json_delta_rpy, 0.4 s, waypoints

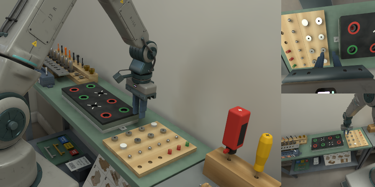R 546 13 77, 0 0 -100, 24 97 0, 26. Base. Camera -146 -526 552, 72 56 -42, 64 -77 6

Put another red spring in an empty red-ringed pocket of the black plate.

{"arm": {"position": {"x": -43.1, "y": -160.1, "z": -8.1}, "rotation": {"roll": -0.1, "pitch": 0.1, "yaw": 0.0}}}
